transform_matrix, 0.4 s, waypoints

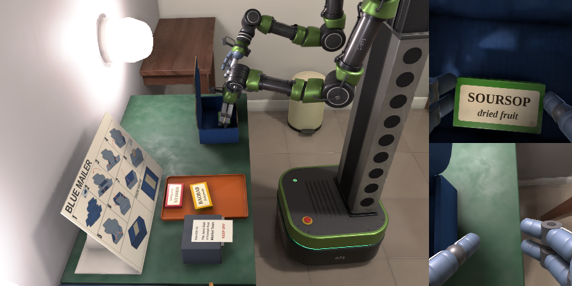R 493 -202 136, 50 -2 -87, -5 -100 0, 39, tips 0 -29 145, 12 28 146, -12 28 147. L 528 6 45, 29 2 -96, -6 -100 -4, 82, tips 0 49 146, 12 -50 147, -12 -50 147. Base. Camera 591 1269 953, -1 -77 -64, -100 6 -5
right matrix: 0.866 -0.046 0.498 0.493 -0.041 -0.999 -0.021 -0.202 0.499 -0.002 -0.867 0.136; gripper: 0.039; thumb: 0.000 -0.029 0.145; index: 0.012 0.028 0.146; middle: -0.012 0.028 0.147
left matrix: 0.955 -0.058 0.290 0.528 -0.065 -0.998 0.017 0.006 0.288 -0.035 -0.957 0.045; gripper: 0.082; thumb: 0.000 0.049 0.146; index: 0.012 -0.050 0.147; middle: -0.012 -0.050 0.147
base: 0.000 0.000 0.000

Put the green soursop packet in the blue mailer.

right matrix: 0.866 -0.045 0.499 0.493 -0.040 -0.999 -0.021 -0.202 0.499 -0.002 -0.867 0.136; middle: -0.012 0.027 0.147
left matrix: 0.954 -0.059 0.295 0.528 -0.065 -0.998 0.012 0.007 0.293 -0.030 -0.956 0.025; gripper: 0.067; thumb: 0.000 0.040 0.146; index: 0.012 -0.043 0.147; middle: -0.012 -0.044 0.147
